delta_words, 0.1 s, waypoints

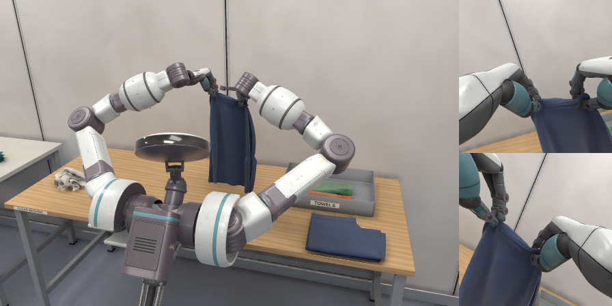R 48 514 1783, -7 86 51, 18 -49 85, 5, tips 22 48 151, 30 73 153, 6 73 153. L -82 468 1811, 44 81 39, -18 50 -85, 1, tips 21 -48 153, 30 -68 154, 6 -70 154. Base. Camera 1799, -1 40 92, 100 2 0

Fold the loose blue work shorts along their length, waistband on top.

R left 4 away 18 tipaway 1 ccw 2 close 5t501508497i500492497m500497499 L left 3 up 3 away 21 ccw 2 close 1t502488497i500507497m500502499 B500500500
